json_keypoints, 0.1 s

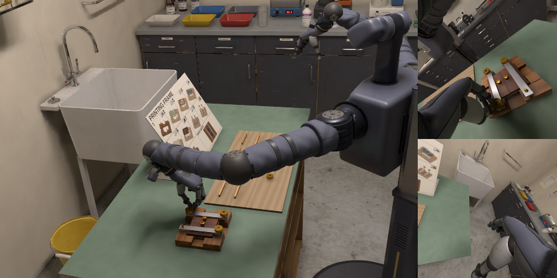R 537 -247 293, 0 0 -100, 100 0 0, 96, tips 15 -12 123, 21 106 124, 4 106 125, -13 107 122, -28 104 102. L 363 561 56, 0 0 -100, 77 64 0, 0, tips 15 -41 122, 23 -54 124, 6 -54 123, -10 -43 56, -22 -42 51. Base. Camera -607 1228 966, 68 -54 -50, -65 -75 -8
{"right": {"points": [537.3, -246.7, 413.1, 479.3, -246.7, 293.1, 595.3, -246.7, 293.1], "thumb": [14.9, -12.0, 123.1], "index": [21.1, 105.6, 124.2], "middle": [3.9, 106.3, 125.3], "ring": [-12.5, 106.7, 121.6], "little": [-28.1, 104.4, 102.2]}, "left": {"points": [362.3, 561.1, 176.4, 370.3, 567.5, 56.4, 355.0, 554.7, 56.4], "thumb": [15.4, -40.6, 122.2], "index": [22.9, -54.0, 124.2], "middle": [6.2, -53.6, 123.5], "ring": [-10.5, -42.7, 55.8], "little": [-22.1, -42.3, 50.6]}, "base": [0.0, 0.0, 0.000]}

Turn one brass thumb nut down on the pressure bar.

{"right": {"points": [537.6, -246.7, 413.0, 479.5, -246.7, 293.0, 595.5, -246.6, 293.0]}, "left": {"points": [362.4, 561.2, 184.2, 370.5, 567.6, 64.2, 355.1, 554.8, 64.2], "thumb": [15.4, -39.5, 122.6], "index": [22.9, -52.0, 124.1], "middle": [6.2, -54.0, 123.7], "ring": [-10.5, -42.8, 56.5], "little": [-21.2, -41.3, 51.6]}, "base": [0.0, 0.1, 0.000]}
